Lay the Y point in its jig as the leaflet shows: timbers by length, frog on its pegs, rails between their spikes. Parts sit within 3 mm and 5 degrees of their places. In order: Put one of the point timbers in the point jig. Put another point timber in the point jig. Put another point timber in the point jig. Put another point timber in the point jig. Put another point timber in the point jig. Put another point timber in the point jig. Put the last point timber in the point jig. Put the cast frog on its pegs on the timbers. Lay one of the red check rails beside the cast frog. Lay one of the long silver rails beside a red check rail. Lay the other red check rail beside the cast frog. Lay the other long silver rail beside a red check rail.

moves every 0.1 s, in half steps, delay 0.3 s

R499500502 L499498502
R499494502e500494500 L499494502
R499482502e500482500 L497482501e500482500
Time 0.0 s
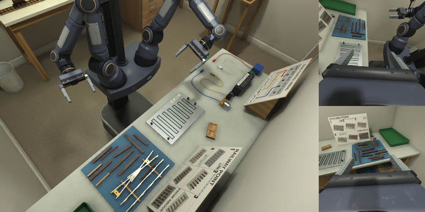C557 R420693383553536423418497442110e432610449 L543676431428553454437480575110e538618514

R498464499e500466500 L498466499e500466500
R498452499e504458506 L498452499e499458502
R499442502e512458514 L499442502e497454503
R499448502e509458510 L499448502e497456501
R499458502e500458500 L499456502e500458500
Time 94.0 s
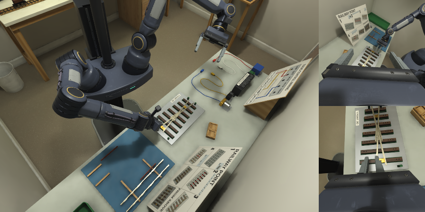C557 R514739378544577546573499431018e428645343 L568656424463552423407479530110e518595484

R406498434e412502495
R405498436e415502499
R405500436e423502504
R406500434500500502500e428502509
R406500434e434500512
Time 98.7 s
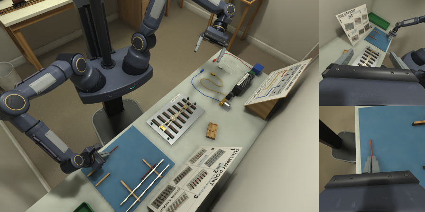C557 R449750333543579545572500431002e378652342 L568656424464552423407480530110e518595484

R575458562500504500500
R580476567
R582490567500504498500e549490492
R584498571e558500489
R584498569500504500500e566500490
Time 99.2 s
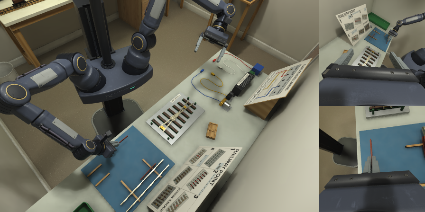C557 R464739345543579544571500429002e383642343 L568656424464552423407480530110e518595484

R584498569500504500500
R584498569
R582498569500504500500
R584498571500504500500
R584498571
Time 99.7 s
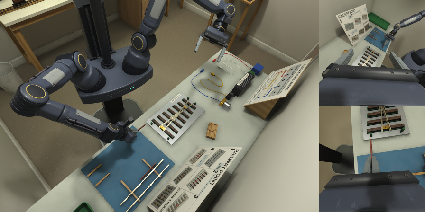C557 R487738363545579543569500427002e400640341 L568656424464552423407480530110e518595484

R582500569500504498500
R582498567
R582498569498504500500
R582500569498504500500e592500540
R582504567500504500500
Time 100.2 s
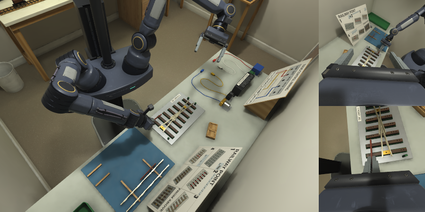C557 R510738381546578542566500425002e424639344 L568656424464552423407480530110e518595484

R573516560500504498500
R562528552
R534528531
R514520514
R502508502
